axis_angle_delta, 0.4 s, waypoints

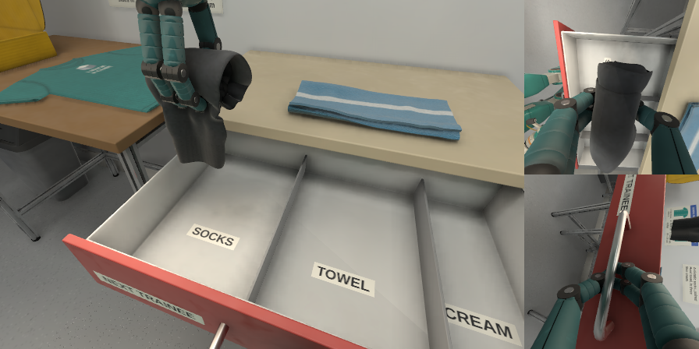R 257 14 711, 72 57 -38, 30 24 92, 0, tips 0 -3 143, 12 3 146, -12 0 143. L 431 201 919, -1 0 -100, 100 0 -1, 11, tips 0 18 144, 12 -9 146, -12 -10 146. Base. Head 20 40. Camera 189 30 1038, 72 26 -64, 34 -94 0

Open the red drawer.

right position: -0.5 -0.1 0.4; rotation: -0.31 0.29 0.91 0.8; thumb: 0.0 -0.3 -0.2; index: 0.0 0.5 -0.2; middle: 0.0 0.9 0.1
left position: -0.1 0.0 0.1; rotation: 0.33 -0.56 -0.76 0.1; gripper: 0.0; thumb: 0.0 -1.0 -0.4; index: 0.0 0.8 -0.3; middle: 0.0 0.9 -0.4
